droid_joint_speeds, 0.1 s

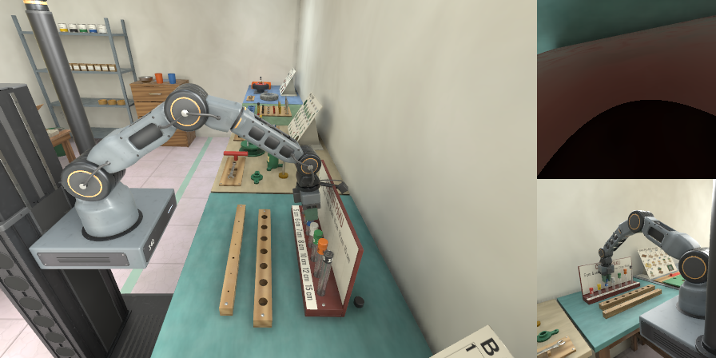R joints -5 50 73 -1 48 6, 656 46 895, 17 0 -99, -1 -100 0, 23. Torso joints 493. Base. Camera 496 -596 1388, 3 87 -50, 100 -2 2

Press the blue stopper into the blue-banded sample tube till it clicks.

[0.00, 0.00, 0.00, 0.00, 0.00, 0.00, 1.00, 0.000, 0.000, 0.000, 0.00]
